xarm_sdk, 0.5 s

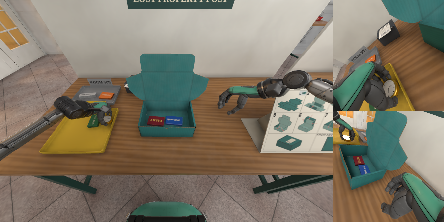R 493 -253 918, -10 24 -97, 82 58 6, 30, tips 15 24 124, 21 69 125, 4 69 125, -13 69 121, -28 72 110. L 520 303 818, 3 0 -100, -100 1 -3, 47, tips 16 -12 124, 21 -73 125, 3 -75 125, -13 -68 121, -27 -69 109. Base. Head 0 39. Camera 147 0 1279, 68 0 -73, 0 -100 0
right.set_servo_cartesian([493.0, -252.9, 917.7, 176.2, -14.6, 126.2])
right.set_gripper_position(264)
right.move_thumb(14.8, 24.4, 124.2)
right.move_index(21.4, 69.1, 125.0)
right.move_middle(4.0, 69.2, 124.8)
right.move_ring(-12.6, 69.4, 121.2)
right.move_little(-28.0, 72.1, 109.5)
left.set_servo_cartesian([520.0, 302.7, 817.9, -178.2, 0.2, -90.3])
left.set_gripper_position(413)
left.move_thumb(15.6, -12.5, 124.3)
left.move_index(21.3, -73.1, 125.3)
left.move_middle(3.4, -75.2, 125.4)
left.move_ring(-12.8, -67.7, 121.1)
left.move_little(-27.4, -69.2, 109.4)
base.move(0.0, 0.0, 0.0)
head.move(0.1, 39.1)

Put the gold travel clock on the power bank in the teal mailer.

right.set_servo_cartesian([493.0, -252.8, 917.6, 176.2, -14.6, 126.2])
right.set_gripper_position(262)
right.move_thumb(14.7, 24.5, 124.2)
right.move_index(21.4, 69.0, 125.0)
right.move_middle(4.0, 69.3, 124.8)
right.move_ring(-12.6, 70.2, 121.0)
right.move_little(-28.0, 71.7, 109.5)
left.set_servo_cartesian([522.8, 260.1, 879.4, -178.1, -0.3, -95.4])
left.set_gripper_position(283)
left.move_thumb(14.6, -31.5, 121.3)
left.move_index(20.9, -64.1, 123.5)
left.move_middle(3.8, -67.3, 123.5)
left.move_ring(-12.5, -66.8, 121.5)
left.move_little(-27.4, -69.0, 109.4)
base.move(-0.1, 0.0, 0.0)
